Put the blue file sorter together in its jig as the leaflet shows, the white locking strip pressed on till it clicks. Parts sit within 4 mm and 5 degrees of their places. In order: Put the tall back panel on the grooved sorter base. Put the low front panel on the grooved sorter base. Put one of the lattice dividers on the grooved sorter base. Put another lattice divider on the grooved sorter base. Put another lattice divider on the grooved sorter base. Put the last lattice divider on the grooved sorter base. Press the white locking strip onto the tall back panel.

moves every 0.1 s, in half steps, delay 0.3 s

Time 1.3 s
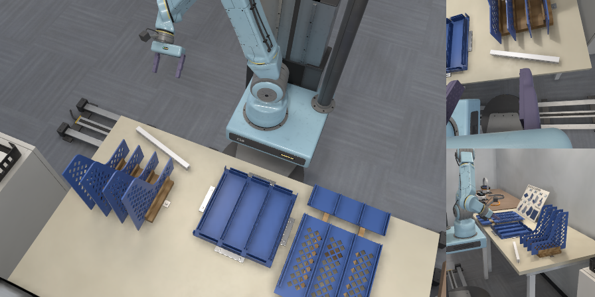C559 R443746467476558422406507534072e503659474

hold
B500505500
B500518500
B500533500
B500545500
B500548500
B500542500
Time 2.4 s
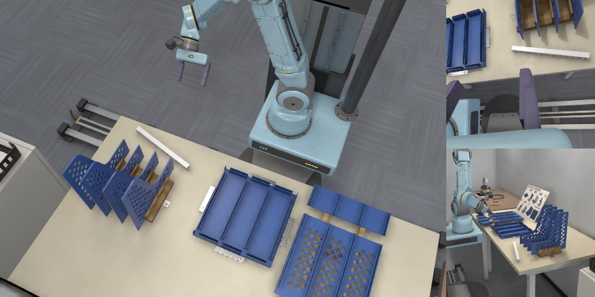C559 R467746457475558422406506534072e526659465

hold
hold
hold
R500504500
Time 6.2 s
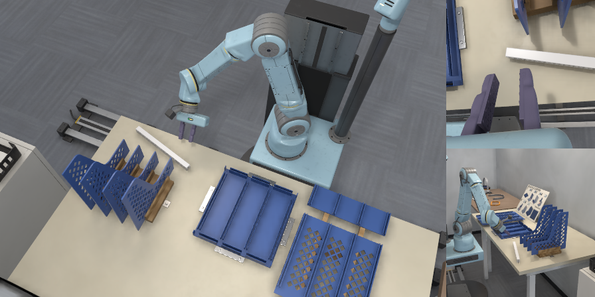C559 R463787422480574435407506536027e533694450

R534510405514502497500
R542510405514502497500
R551512408514500497500
R558510409513500495500
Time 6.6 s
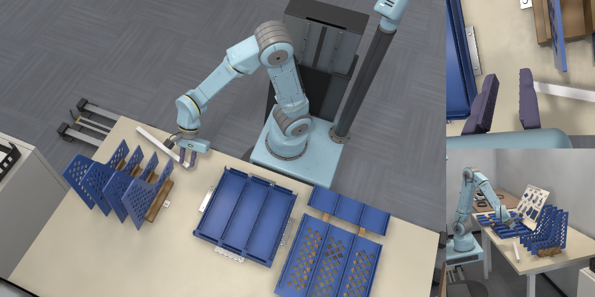C559 R467790400483581445407505537027e535694443

R562510410511500497500
R564510412511500497500
R566512411511500497500
R565512413511502497500
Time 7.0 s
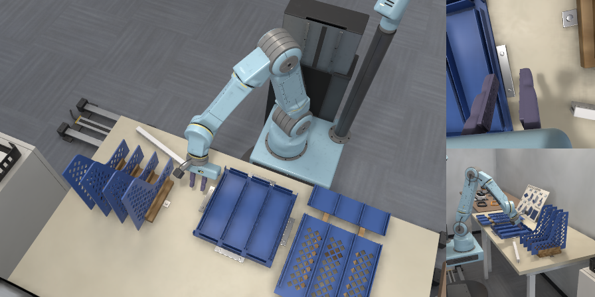C559 R478792380485587453408505538027e539694435

R565508413511502497500
R568508418513502495500
R571506424513502495500e527512451
R578506431513500495500
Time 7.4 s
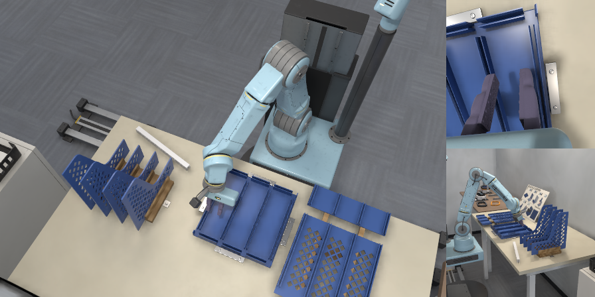C559 R491794363486590460408503539027e542696427

R580504441513500495500
R589500446513500495500
R592498452514502497500
R596494461515502495500
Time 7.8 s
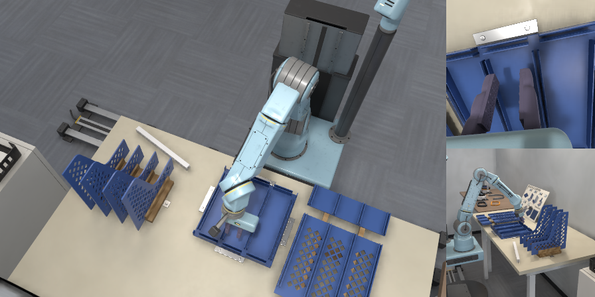C559 R506796346489594469408503539027e548698416

R599494470517500494500e556512475
R604492477515500495500e570514478
R610492479515502495500e580516479
R611488484517502494500e584520480
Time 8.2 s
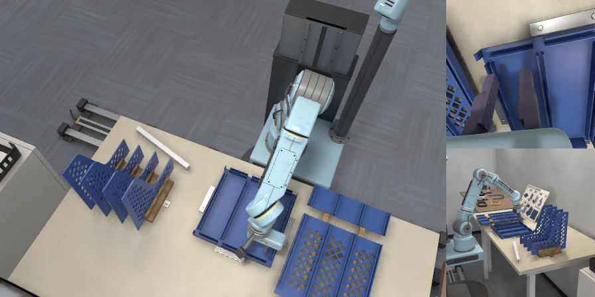C559 R529795335493598480409502541027e561702407

R607490485517500494500e584524480
R596500485515500495500e576528480
R579510489513500495500e566532479
R545524493e550528481
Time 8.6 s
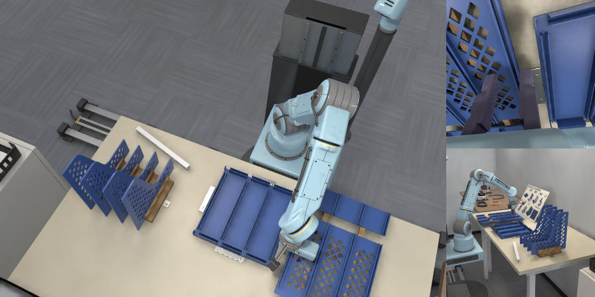C559 R550793331497600491409501541027e575704404

R515530498e535522483
R500522500
hold
hold
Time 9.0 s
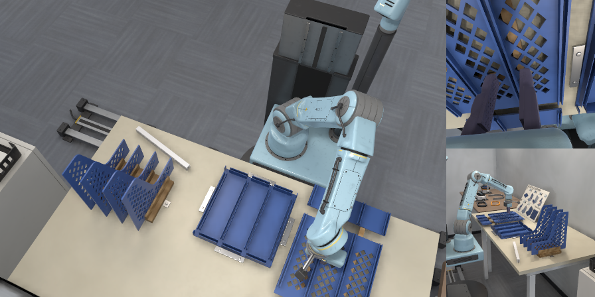C559 R567795329500600500409500541027e589711400

hold
R506506500
R513514501e520512497
R517522502e534518493
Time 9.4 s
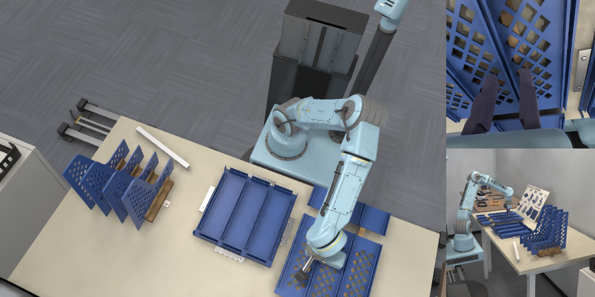C559 R567798329500600500409500541027e591712398

R518526501500502500500e537522493
R513526501e529520492
R508526500e521518492
R503518500
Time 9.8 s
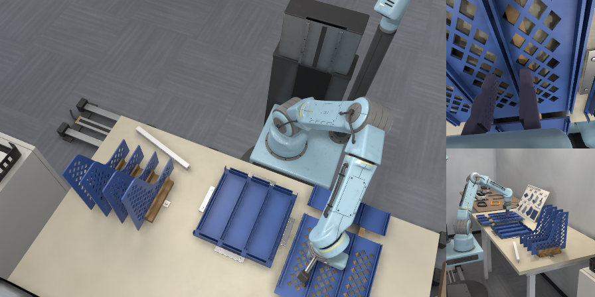C559 R570801329500600500409500541027e595714398

R503512500
hold
hold
hold
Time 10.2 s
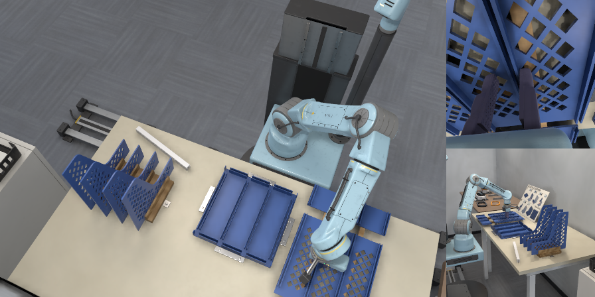C559 R571806329500600500409500542027e599718396

R500500500499500501474
hold
R500500500
hold
hold
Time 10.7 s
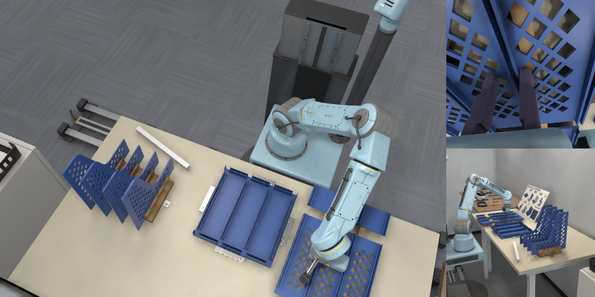C559 R571806329500600499409500542026e600718396

hold
R500498500
R500484500
R499464499
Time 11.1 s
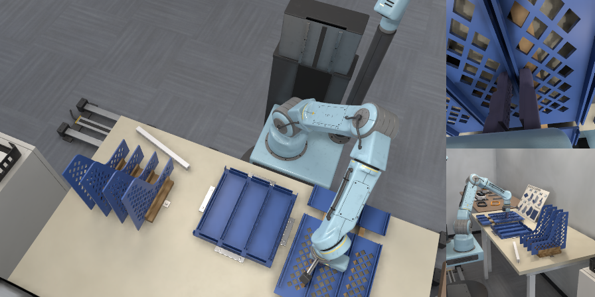C559 R571806329500600499409500542011e600718396

R496438499497500500500
R489424500493500502500e495474531
R469430501485500505500e504476537
R452450502476498511500e503476538
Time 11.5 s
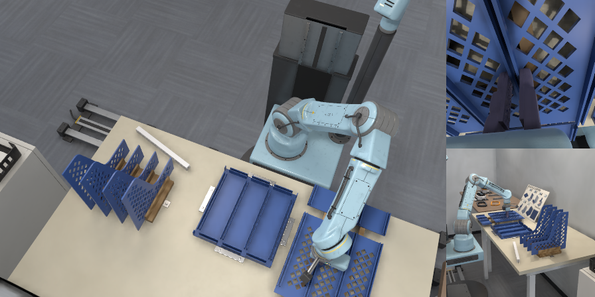C559 R571803329499600499409500542010e599717397

R439464503469500515500e507478539
R435468502465500514500e504478539
R432470502464498515500e490474540
R432470505465498517500e476468543
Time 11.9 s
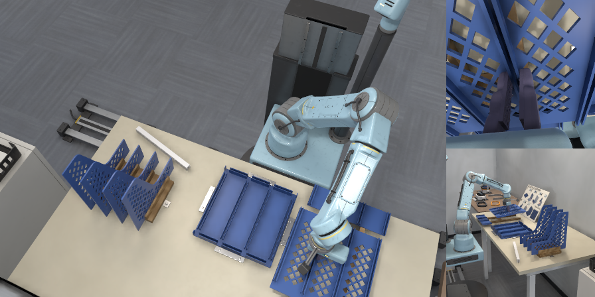C559 R565789329495599488409500541010e599711405

R434470506464500515500
R434470506465500514500
R435472508465498514500
R441474508467498515500
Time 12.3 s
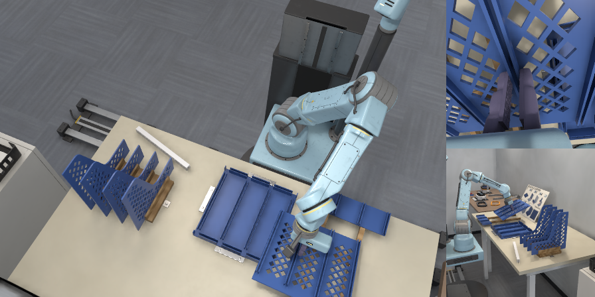C559 R549782330482590460409500541010e596704416

R454480509473500511500
R473488505485500505500
R480492503489500503500
R483492503490500505500
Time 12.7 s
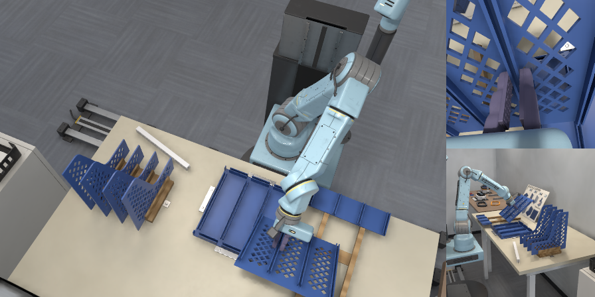C559 R536777331474577441408500540010e585698423

R483492503489500503500
R483492503489498503500
R480490503489500503500
R483492506492500503500
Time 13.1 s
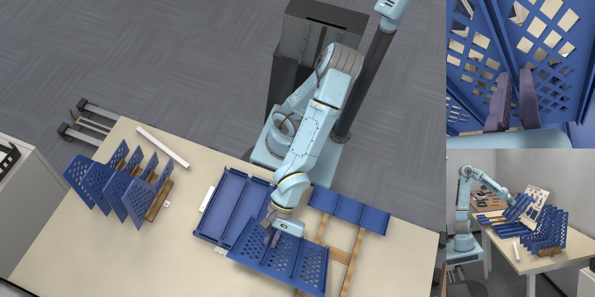C559 R530775332471569433409500541010e572694428

R487494505492500503500
R486492503492500503500
R486492503492500503500
R489492503492498503500
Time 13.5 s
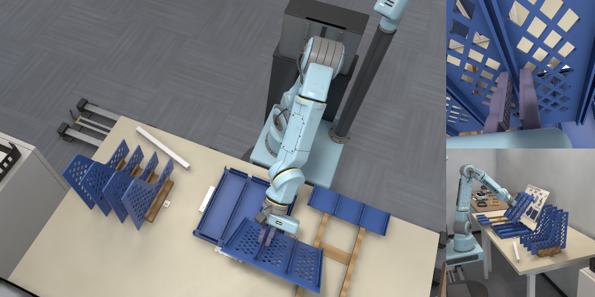C559 R527773333469564429409500540010e564693431

R489492503490500502500
R486492503490500502500
R486494503492500503500
R487496505493500502500
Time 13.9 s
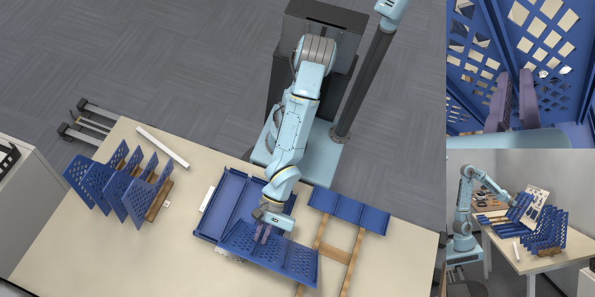C559 R524772334467558425408500540010e560692433

R492496503493500502500e485500505
R489496503493500502500e480500506
R487494505493500502500e483500506
R492494503494498503500e485500505
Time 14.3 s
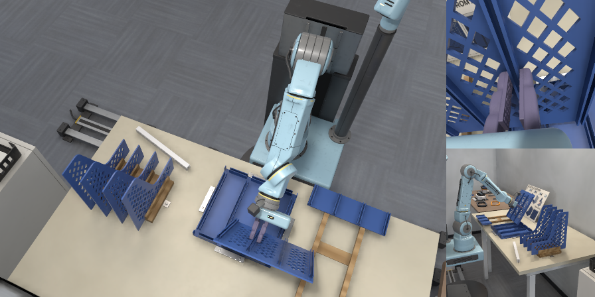C559 R521771335466553422408501540010e558692434

R492496503494500503500e482500505
R489498503493500502500e479502505
R489494503492500503500e479502508
R489494503492500503500e479502508
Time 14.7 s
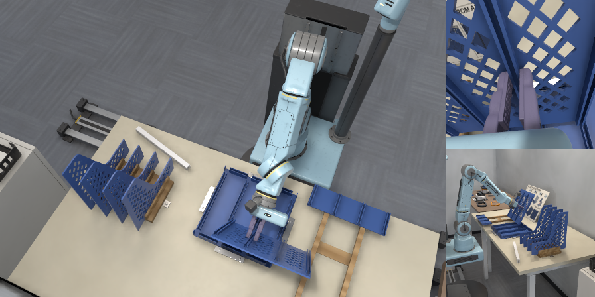C559 R519770335465548419408500540010e553692435

R490496505493500502500e478502506
R490496505493500502500e476502508
R487494505493500502500e473502508
R483492506490500505500e466504510
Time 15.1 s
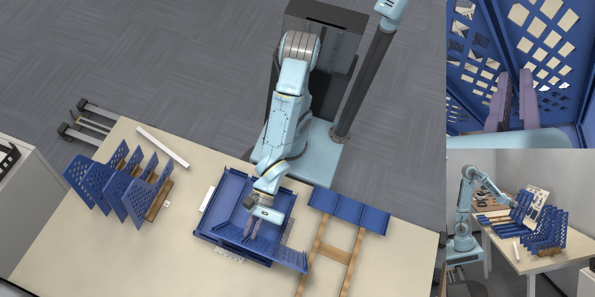C559 R516769336464543417408500540010e550692437

R480492506487500505500e458506513
R479492508486500503500e455508513
R480492509487498505500e455508513
R480490509486498506500e455508513
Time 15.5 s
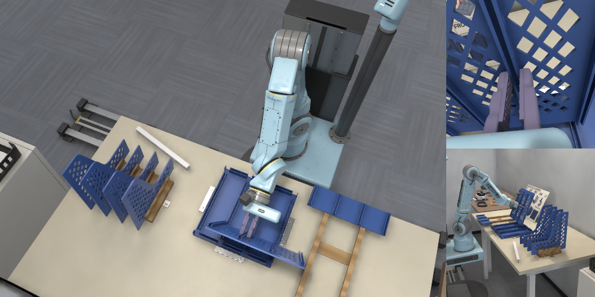C559 R514768337463538415408500540010e544693438

R469490512479500508500e434518518
R454486520471500511500e400532525
R446486526468500514500e382544529
R450490524468500514500e381554528
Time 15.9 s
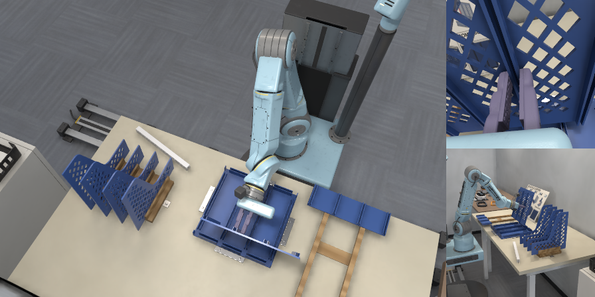C559 R508766339462526411408500539010e530695442

R465506517478500509500e392560519
R485524508489500503500e407560506
R499524501496500502500e439542498
R501512499
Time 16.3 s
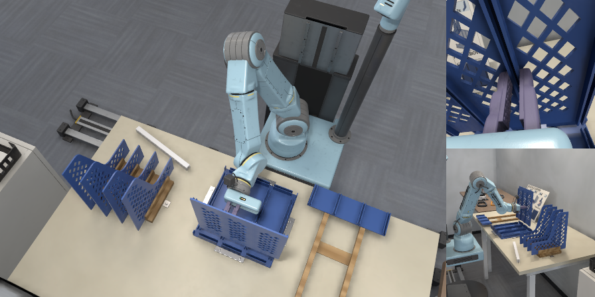C559 R499764344461505408408500539010e512703447

hold
R500500500
hold
hold
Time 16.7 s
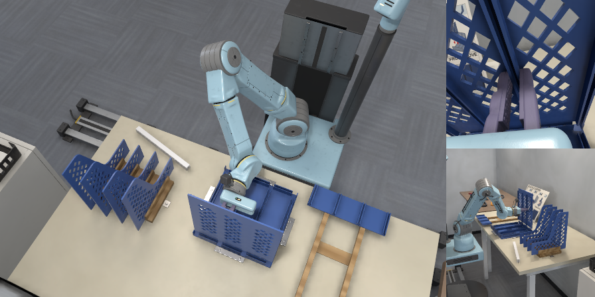C559 R497768345461499408408500539010e498712448

R500500500
R499504499
R496508499499500499500e479518499
R496510499e472522501
R497510500e475522501
R500510500e477522498
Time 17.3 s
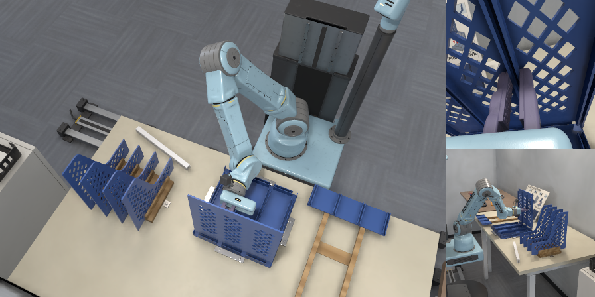C559 R496769345461499408408500539010e498712447

R497510500e479522499
R499512499e476524499
R500510500499502499500e476526499
R500510500e476526499
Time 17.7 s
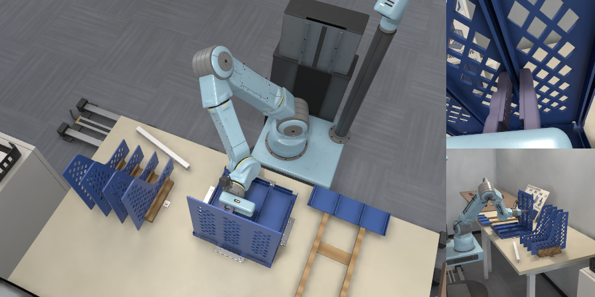C559 R496771345461499408408500539010e493717447

R500510500e477524501
R500510500e476524499
R501510501e476526499
R500512500e476528499
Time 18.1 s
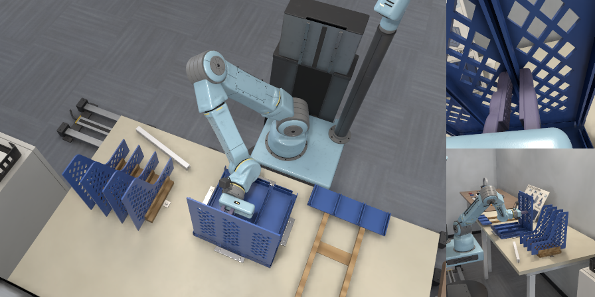C559 R496774345460499408408501540010e488722447

R500512500e477528501
R500510500e479526502
R500510500e479528502
R500506500e482524502
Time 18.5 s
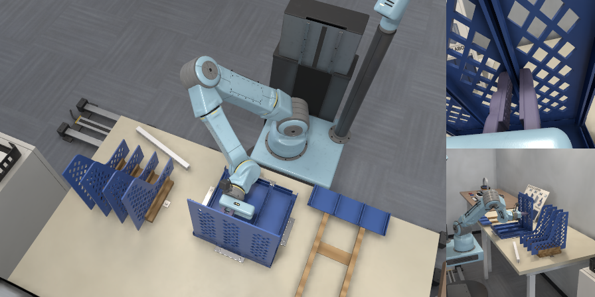C559 R496776345460499408408501540010e482727447

R500500500e503496500
hold
hold
hold
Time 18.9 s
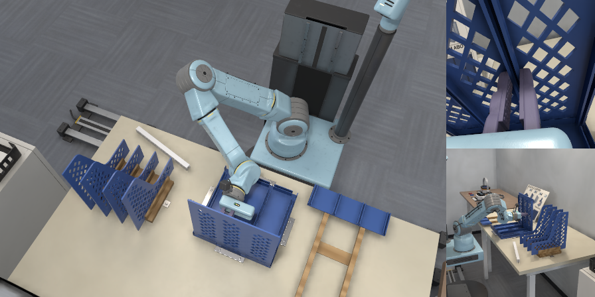C559 R496777345460499408408501540010e479732447

hold
hold
R500500500500500500516
hold
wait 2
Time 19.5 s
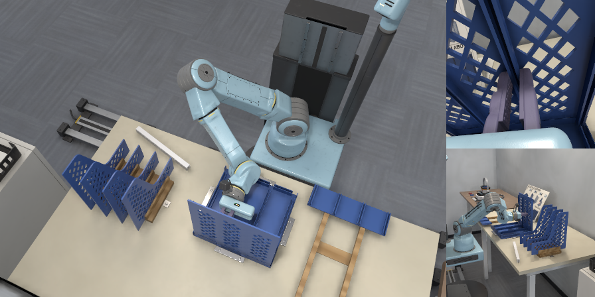C559 R496777345460499408408501540011e480731447

R499500501
Re493508507
R499498504e489514512
R499490507e492508520
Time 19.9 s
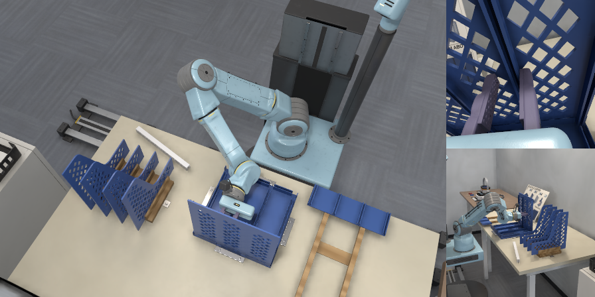C559 R496777345460499408408501540026e480731447

R500480514e499496527
R502468518
R506460520501498501500
R519474515512494508500
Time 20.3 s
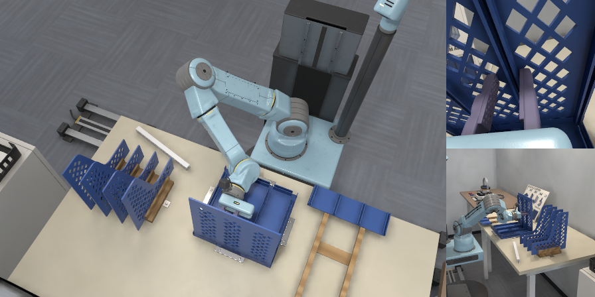C559 R495775346460499408408501540026e479732451

R530494506523488513500
R538514497535482521500
R542528493541478527500
R548534490545476528500
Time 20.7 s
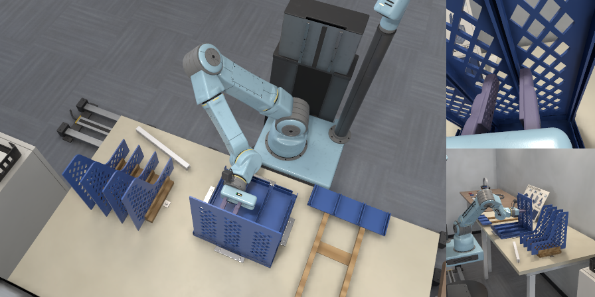C559 R499770349464505407407492535026e487721457

R546536491546476530500
R546536491546476530500
R545536493545476528500e603442460
R548532496543474527500
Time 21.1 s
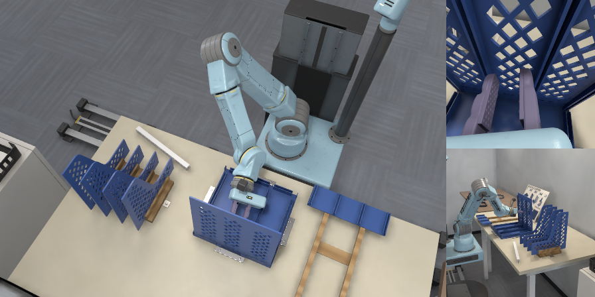C559 R509777348477529407407464512026e503708454

R550532500545472525500
R548532501543472521500
R551528504540470521500
R550524505537468519500
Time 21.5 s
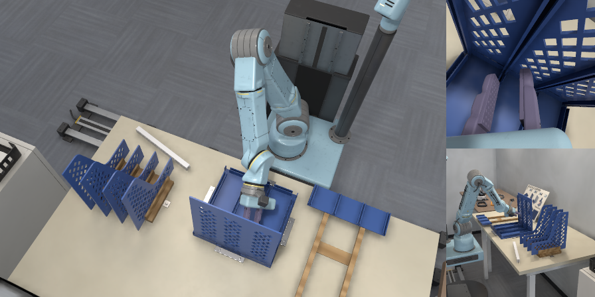C559 R518783346484551416416448484026e519699447

R546522507533470514500
R546522510532468513500
R551520512532462513500
R556518514533458512500
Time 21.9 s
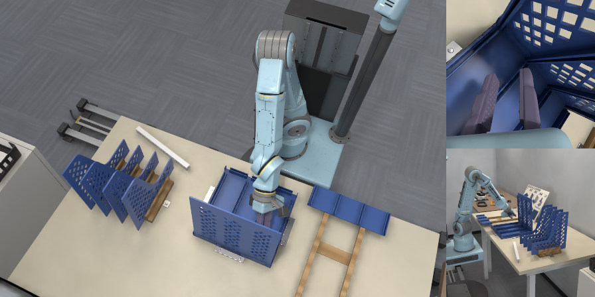C559 R529789347492572431432446451026e535694440

R560518518534456510500
R562518522534456507500e499504480
R560516523534454505500e485506478
R560514523534452502500
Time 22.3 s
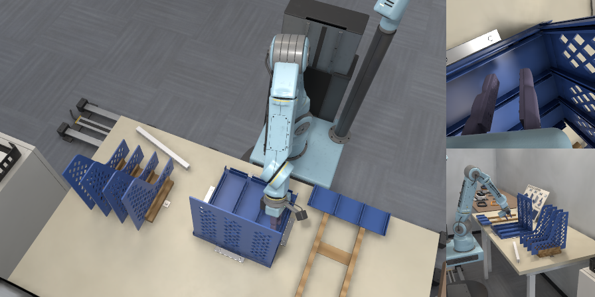C559 R540793350502586449455455423026e544693435

R563514526534452502500
R560514526534452502500
R562510525532452497500
R559506525531454493500
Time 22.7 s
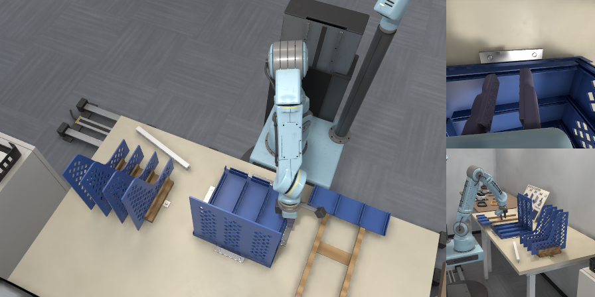C559 R554796355512596475488477404026e543694431

R557504526531454490500
R556502525528454488500
R555500524526454484500
R555496524526456478500e464536445
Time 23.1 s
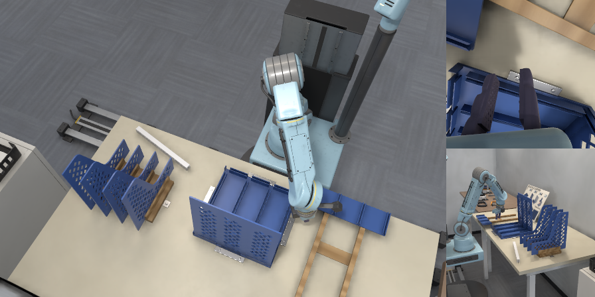C559 R567798361518598504523500403026e539698422

R552492524526458475500
R549488524526458469500
R550486522526458467500
R547486522526460464500
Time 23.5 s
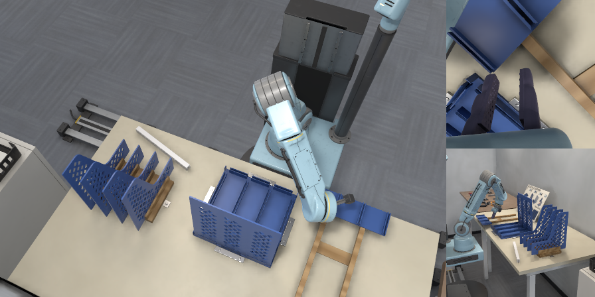C559 R579798366525592531555513417026e534704410

R549484524526462464500
R543490521523464467500e477562437
R536502517519468471500
R523514513515480481500
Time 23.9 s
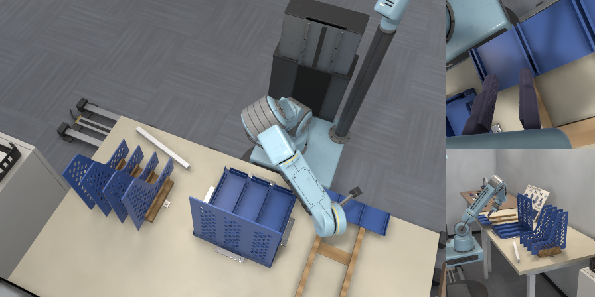C559 R589795371533576556580509441026e527714398

R512526508508490491500
R501526501
hold
hold
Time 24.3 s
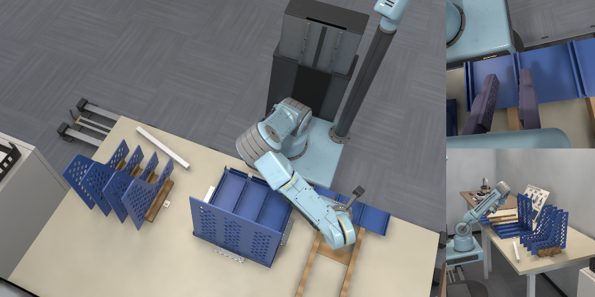C559 R596796375532562571591500458026e524726385

R500500500
hold
R499506501
R497514503497502500500
R497522503
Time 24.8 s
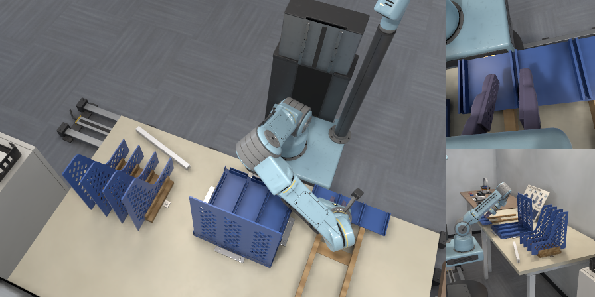C559 R596799375532562572591500459026e524729383

R496526502500502500500
R497524500
R497518500
R499510501
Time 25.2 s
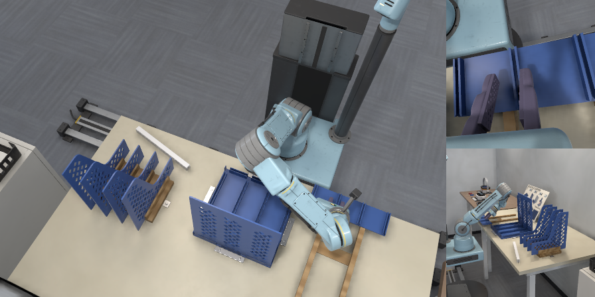C559 R596802375533562571591500458026e523729383

hold
hold
hold
R500500500500500500474
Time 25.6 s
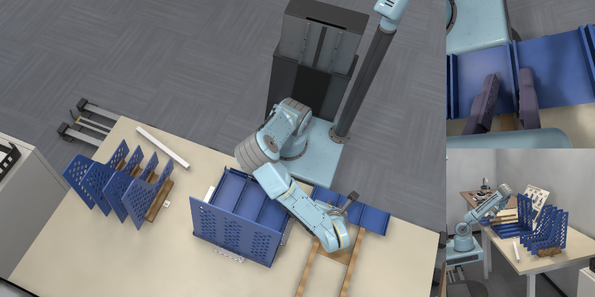C559 R595805375533562571591500458026e523731381

hold
hold
hold
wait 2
R500488500
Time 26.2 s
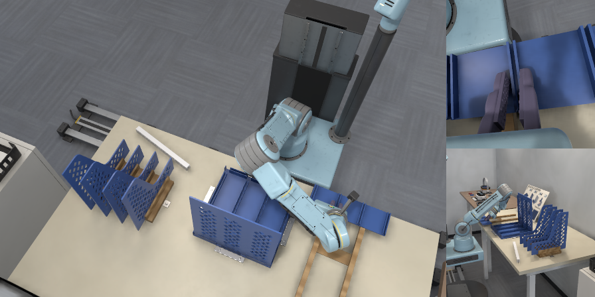C559 R595805375533562571591500458011e523731381

R500468500e498486514
R496446502500506506500e500468530
R487426502506514514500e503450547
R482416505511524524500e508438559
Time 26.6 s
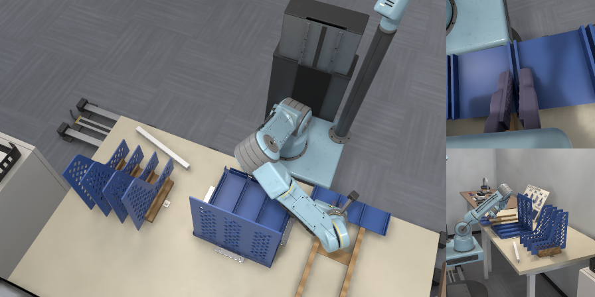C559 R595805375533562571591500458010e523731382

R475418507515534531500
R471420508517540535500
R469420510517542538500
R469424510517540538500
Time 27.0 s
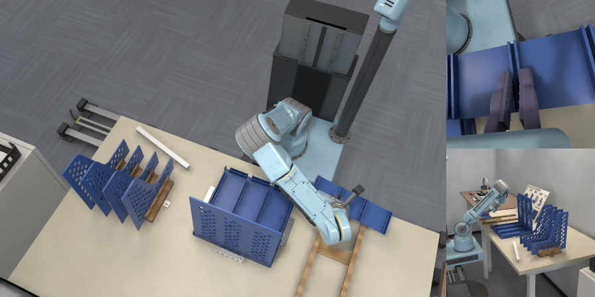C559 R593790376534563570585510449010e524721391

R468430508517540538500
R468438508517540538500
R468446508517540538500e527468556
R468458508517540535500e523476546
